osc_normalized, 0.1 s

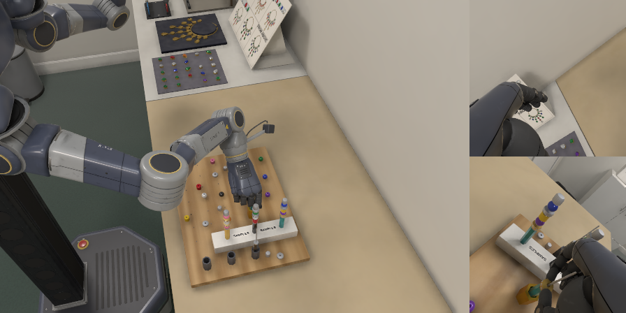R 568 -211 90, 4 -3 -100, 10 -99 3, 5, tips 18 32 106, 18 60 108, 7 44 65, -10 42 57, -22 41 52. L 505 339 417, 0 0 -100, -100 0 0, 96, tips 15 12 123, 21 -106 124, 4 -106 125, -13 -107 122, -28 -104 102. Base. Camera 390 -814 974, 15 65 -74, 97 -23 -1

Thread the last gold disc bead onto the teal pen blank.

[0.000, 0.000, 0.000, 0.000, 0.000, 0.000, 0.95, 0.000, -0.011, 0.005, -0.006, 0.016, 0.009, 0.000, 0.000, 0.000, 0.000, 0.000, 0.000, 0.000, 0.000, 0.000, 0.000, 0.000, 0.000, 0.000, 0.000, 0.000, -1.00, 0.000, 0.000, 0.000, 0.000, 0.000, 0.000, 0.000, 0.000, 0.000, 0.000, 0.000, 0.000, 0.000, 0.000, 0.000, 0.000, 0.000, 0.000]
